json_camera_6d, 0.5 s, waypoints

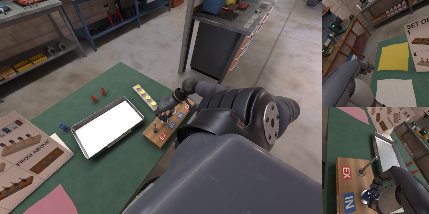R 21 52 690, -3 58 81, -98 16 -14, 21, tips 16 27 124, 23 63 125, 7 63 125, -10 43 56, -22 42 51. L -605 433 103, 0 57 82, 100 7 -5, 96, tips 15 12 123, 21 -106 124, 4 -106 125, -13 -107 122, -28 -104 102. Base. Head -50 55. Camera 674, 0 -57 -82
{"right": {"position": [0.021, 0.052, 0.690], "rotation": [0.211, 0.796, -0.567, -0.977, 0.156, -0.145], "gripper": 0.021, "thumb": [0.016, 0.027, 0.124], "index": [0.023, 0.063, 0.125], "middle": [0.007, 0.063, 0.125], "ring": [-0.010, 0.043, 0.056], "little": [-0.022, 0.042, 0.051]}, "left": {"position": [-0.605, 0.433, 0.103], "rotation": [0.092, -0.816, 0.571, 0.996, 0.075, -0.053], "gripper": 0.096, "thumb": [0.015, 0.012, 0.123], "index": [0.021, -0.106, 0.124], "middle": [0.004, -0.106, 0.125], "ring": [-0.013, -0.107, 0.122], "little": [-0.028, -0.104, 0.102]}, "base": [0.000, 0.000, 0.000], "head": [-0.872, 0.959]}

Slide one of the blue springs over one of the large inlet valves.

{"right": {"position": [0.022, 0.056, 0.697], "rotation": [0.211, 0.797, -0.567, -0.977, 0.156, -0.145], "gripper": 0.007, "thumb": [0.015, 0.037, 0.122], "index": [0.023, 0.060, 0.124], "middle": [0.006, 0.057, 0.123], "ring": [-0.011, 0.042, 0.056], "little": [-0.021, 0.042, 0.051]}, "left": {"position": [-0.605, 0.433, 0.103], "rotation": [0.092, -0.816, 0.571, 0.996, 0.075, -0.053], "gripper": 0.096, "thumb": [0.015, 0.012, 0.123], "index": [0.021, -0.106, 0.124], "middle": [0.004, -0.106, 0.125], "ring": [-0.013, -0.107, 0.122], "little": [-0.028, -0.104, 0.102]}, "base": [0.000, 0.000, 0.000], "head": [-0.871, 0.959]}
